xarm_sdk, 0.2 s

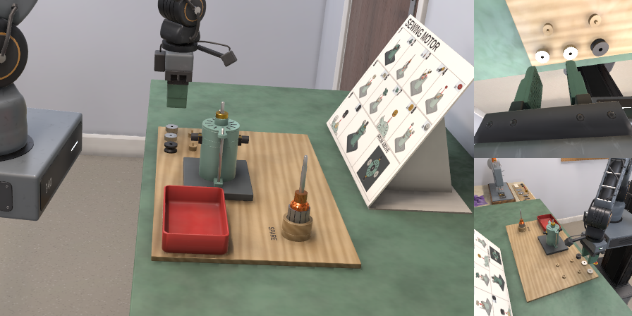R 345 303 892, 0 0 -100, 14 -99 0, 36. Base. Camera 505 -1205 1409, -2 92 -39, 99 5 8
arm.set_servo_cartesian([344.6, 302.7, 892.0, -179.9, -0.1, 7.8])
arm.set_gripper_position(325)
base.move(0.0, 0.0, 0.0)

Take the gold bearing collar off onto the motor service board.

arm.set_servo_cartesian([360.5, 271.2, 927.9, -180.1, 0.1, 7.8])
arm.set_gripper_position(298)
base.move(-0.1, 0.0, 0.0)
